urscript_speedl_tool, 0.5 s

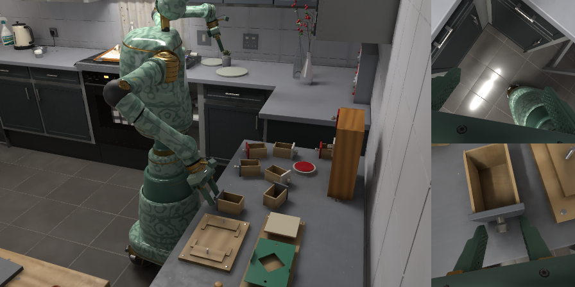R -19 778 1084, 45 87 -20, -41 0 -91, 44. L 23 480 2138, 34 94 1, 6 -1 -100, 110. Base. Camera 807, -1 46 89, 100 2 0

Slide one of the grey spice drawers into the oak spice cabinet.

speedl(in_tool([0.001, 0.000, 0.001, 0.00, 0.00, 0.00]), a=5) # right
rq_move(255) # right
speedl(in_tool([0.000, 0.000, 0.000, 0.00, 0.00, 0.00]), a=5) # left
rq_move(0) # left
set_base([0.000, 0.000, 0.000])
